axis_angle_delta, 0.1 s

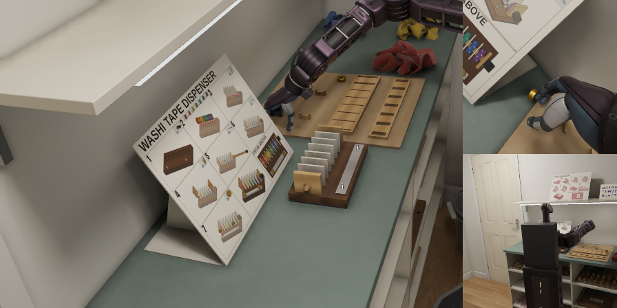R 641 -109 28, 0 -1 -100, 100 5 0, 33, tips 12 16 105, 20 62 105, 5 62 105, -8 33 55, -18 33 50. Base. Camera 306 1163 785, 30 -79 -53, -95 -27 -14

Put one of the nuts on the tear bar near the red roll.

position: 0.1 0.6 0.2; gripper: 3.3; thumb: 0.0 0.0 0.0; index: 0.0 0.0 0.0; middle: 0.0 0.0 0.0; little: 0.0 0.0 0.0
base: 0.0 0.0 0.0
